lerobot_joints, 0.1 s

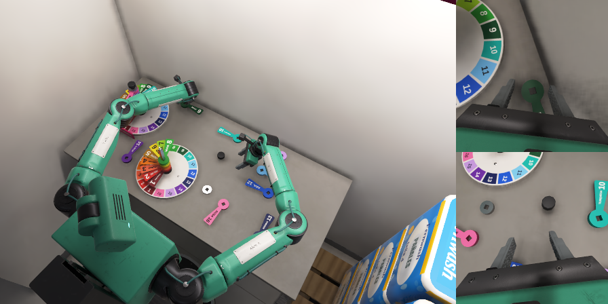R joints 84 25 -90 72 -63 75 -74, 666 -47 93, -23 50 -84, 91 42 1, 64. L joints 93 25 -122 45 -101 70 94, 834 437 46, 21 50 -84, 92 -40 -1, 64. Torso joints 621. Base. Camera 14 -452 1371, 43 31 -84, 58 -81 -1
{"right_j1.pos": 84.5, "right_j2.pos": 25.4, "right_j3.pos": -89.7, "right_j4.pos": 71.6, "right_j5.pos": -62.7, "right_j6.pos": 75.2, "right_j7.pos": -74.1, "right_grip.pos": 58, "left_j1.pos": 92.7, "left_j2.pos": 25.3, "left_j3.pos": -121.5, "left_j4.pos": 45.2, "left_j5.pos": -101.2, "left_j6.pos": 69.6, "left_j7.pos": 93.7, "left_grip.pos": 58, "t1.pos": 621.3, "forward.pos": 0.0, "left.pos": 0.0, "turn_left.pos": 0.0}

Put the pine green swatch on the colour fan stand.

{"right_j1.pos": 83.9, "right_j2.pos": 29.2, "right_j3.pos": -90.7, "right_j4.pos": 70.0, "right_j5.pos": -63.1, "right_j6.pos": 71.9, "right_j7.pos": -72.2, "right_grip.pos": 58, "left_j1.pos": 92.7, "left_j2.pos": 25.3, "left_j3.pos": -121.5, "left_j4.pos": 45.1, "left_j5.pos": -101.2, "left_j6.pos": 69.6, "left_j7.pos": 93.6, "left_grip.pos": 58, "t1.pos": 621.1, "forward.pos": 0.0, "left.pos": 0.0, "turn_left.pos": 0.0}
